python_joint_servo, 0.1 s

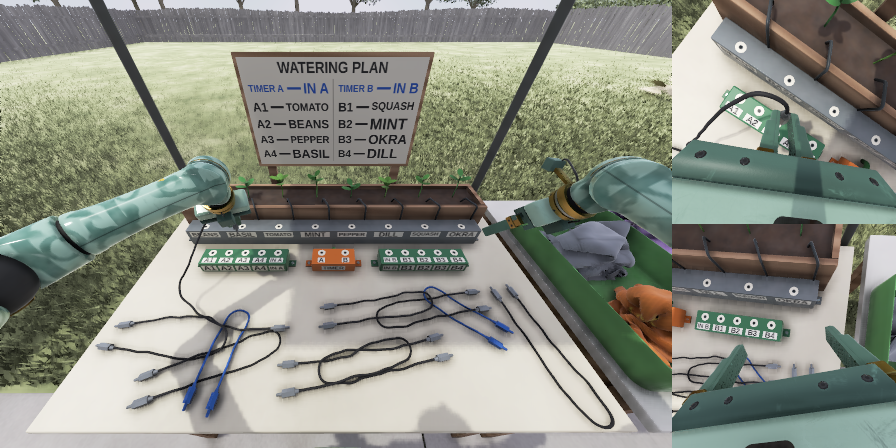R joints 52 68 -36 97 98 -85 25, 557 -421 200, 48 15 -87, 34 -94 2, 110. L joints 78 43 -72 92 81 -101 100, 613 280 160, 42 17 -89, 37 -93 -1, 13. Torso joints 312. Base. Head 0 43. Camera 159 0 573, 73 0 -68, 0 -100 0
right.servo_j([0.911, 1.181, -0.636, 1.695, 1.717, -1.476, 0.433])
right.gripper.move(0.110)
left.servo_j([1.357, 0.747, -1.264, 1.609, 1.418, -1.765, 1.743])
left.gripper.move(0.013)
torso.move(0.312)
base.move(0.000, 0.000, 0.000)
head.move(-0.002, 0.750)

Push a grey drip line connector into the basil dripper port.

left.servo_j([1.289, 0.801, -1.230, 1.607, 1.175, -1.476, 1.441])
left.gripper.move(0.000)
